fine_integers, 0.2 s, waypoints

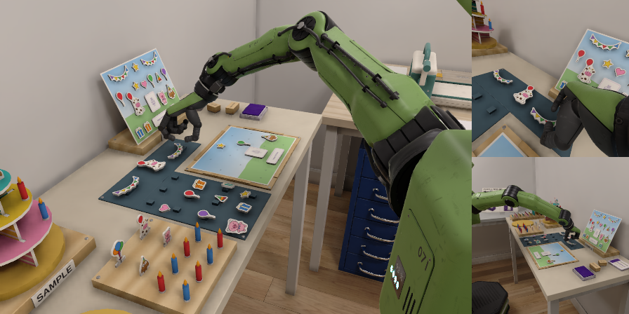R 498 -595 30, 5 26 -96, 100 -8 3, 13, tips 18 27 106, 17 67 108, 7 44 74, -10 40 66. Base. Camera 285 302 522, 6 -86 -51, -100 -7 -1
49835,-59492,3011,-21770,-20098,-3186,1286,1784,2730,10648,1726,6655,10783,652,4375,7400,-969,4021,6621,0,0,0

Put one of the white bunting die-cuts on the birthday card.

50058,-59337,2985,-21970,-19897,-3315,1251,1778,2780,10658,1712,6657,10775,651,4376,7347,-967,4021,6631,-2,0,0
